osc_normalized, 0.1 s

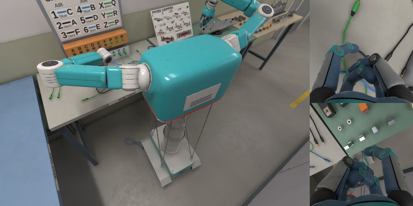R 400 -404 1118, 19 7 -98, -92 -33 -20, 0, tips 0 17 96, 15 0 123, 0 -16 68, -15 0 123. L 370 426 922, 11 49 -87, 19 85 50, 0, tips 0 -17 96, 15 0 123, 0 16 69, -15 0 123. Base. Camera -424 404 1597, 55 -29 -78, -45 -89 1

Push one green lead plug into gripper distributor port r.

[0.000, 0.000, 0.000, 0.000, 0.000, 0.000, 1.00, 0.000, 0.000, 0.000, 0.000, 0.000, 0.000, 0.000, 0.000, 0.000, 0.000, 0.000, 0.000, -0.061, 0.078, -0.053, -0.005, 0.001, 0.080, 1.00, 0.000, 0.000, 0.000, 0.000, 0.000, 0.000, 0.000, 0.000, 0.000, 0.000, 0.000, 0.000, 0.000, 0.000, 0.000]
